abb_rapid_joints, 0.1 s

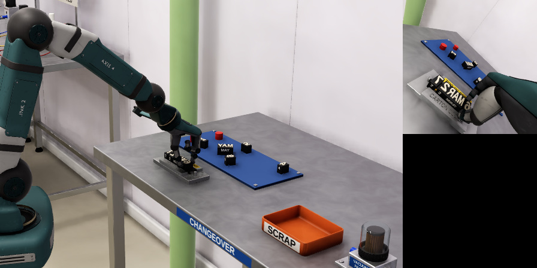R joints -21 8 122 10 1, 521 196 43, 4 2 -100, 93 35 5, 15, tips 16 25 125, 15 64 126, 7 46 62. Torso joints 480. Camera 161 -1451 736, 22 91 -34, 97 -23 2
MoveAbsJ [-21.3,7.6,122.4,10.4,0.6], vmax, fine, tool0;
g_MoveTo 14.8;
Set_thumb [15.6,24.7,124.9];
Set_index [14.9,63.6,126.5];
Set_middle [6.7,45.5,62.4];
Set_torso [480.0];

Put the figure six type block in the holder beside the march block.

MoveAbsJ [-21.3,7.3,122.4,10.7,0.7], vmax, fine, tool0;
g_MoveTo 19.1;
Set_thumb [15.6,20.7,124.8];
Set_index [14.9,67.6,126.5];
Set_middle [6.7,45.5,62.3];
